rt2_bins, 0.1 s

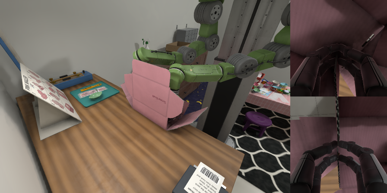R 482 -347 836, 0 4 -100, 2 100 4, 0, tips 19 -8 144, 18 6 143, -18 5 143, -18 -9 145. L 511 -130 798, 11 0 -99, -47 88 -5, 0, tips 18 4 144, 18 -4 145, -18 -8 144, -18 4 143. Base. Camera 989 162 1287, -60 -59 -54, -69 72 -1

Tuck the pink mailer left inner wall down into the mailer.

0 128 128 128 128 128 128 255 128 128 128 128 128 128 128 128 128 128 128 128 128 128 128 128 128 128 255 128 128 128 128 128 128 128 128 128 128 128 128 128 128 128
